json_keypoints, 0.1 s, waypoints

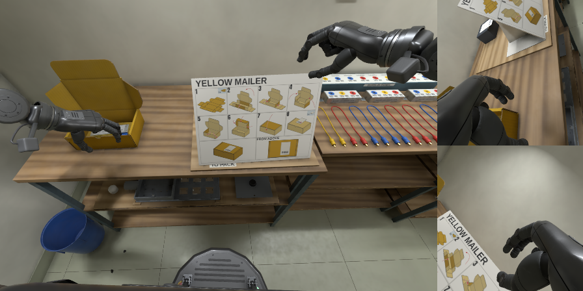R 502 -202 1183, 44 37 -82, 63 52 58, 30, tips 15 25 125, 24 69 125, 6 70 125, -10 40 66, -21 39 59. L 418 367 970, 9 6 -99, -58 82 0, 66, tips 15 -6 124, 24 -87 125, 7 -87 126, -10 -40 66, -22 -39 59. Base. Head 2 50. Camera 77 2 1403, 62 2 -79, 3 -100 0
{"right": {"points": [448.5, -246.3, 1280.7, 485.9, -214.6, 1168.4, 517.2, -188.7, 1197.1], "thumb": [15.1, 24.5, 124.8], "index": [23.9, 69.0, 125.3], "middle": [6.2, 69.6, 125.2], "ring": [-10.0, 40.1, 66.2], "little": [-21.4, 39.0, 59.2]}, "left": {"points": [406.8, 359.9, 1089.0, 392.8, 402.3, 969.6, 442.7, 332.0, 969.9], "thumb": [15.5, -5.8, 124.4], "index": [23.7, -86.8, 125.2], "middle": [6.6, -87.3, 125.6], "ring": [-9.9, -39.9, 66.1], "little": [-21.6, -39.4, 59.2]}, "base": [0.0, 0.0, 0.000], "head": [0.030, 0.881]}

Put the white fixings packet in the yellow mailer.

{"right": {"points": [448.7, -246.4, 1280.8, 485.8, -214.7, 1168.3, 517.3, -188.7, 1197.2], "index": [24.3, 67.9, 125.8], "middle": [5.2, 68.7, 125.2], "ring": [-10.1, 40.8, 66.1], "little": [-20.7, 39.4, 58.9]}, "left": {"points": [407.7, 360.6, 1088.4, 393.5, 403.0, 969.0, 443.4, 332.7, 969.2], "thumb": [15.5, -5.7, 124.4], "index": [23.7, -86.6, 125.2], "middle": [6.6, -86.6, 125.6], "little": [-20.9, -39.4, 58.6]}, "base": [27.9, -87.9, 0.151], "head": [0.038, 0.876]}
